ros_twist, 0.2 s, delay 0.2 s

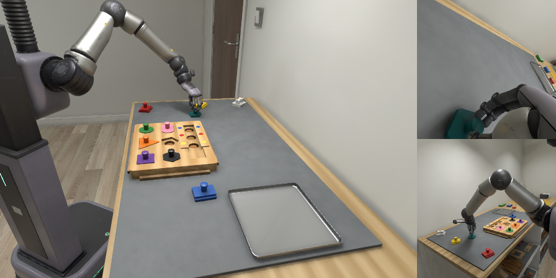R 393 -461 844, 0 0 -100, -38 -92 0, 15, tips 13 25 105, 20 53 105, 5 53 105, -9 34 55. Base. Camera -524 -895 1250, 81 32 -48, 39 -92 3

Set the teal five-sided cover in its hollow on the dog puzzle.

twist: {linear: {x: 0.000, y: 0.000, z: -0.008}, angular: {x: 0.00, y: 0.00, z: 0.00}}
gripper: {position: 0.008}
thumb: {thumb_x: 0.000, thumb_y: 0.012, thumb_z: -0.002}
index: {index_x: -0.001, index_y: -0.008, index_z: -0.001}
middle: {middle_x: 0.000, middle_y: -0.003, middle_z: -0.007}
ring: {ring_x: 0.000, ring_y: 0.004, ring_z: -0.012}
cmd_vel: {linear: {x: 0.000, y: 0.000}, angular: {z: 0.00}}
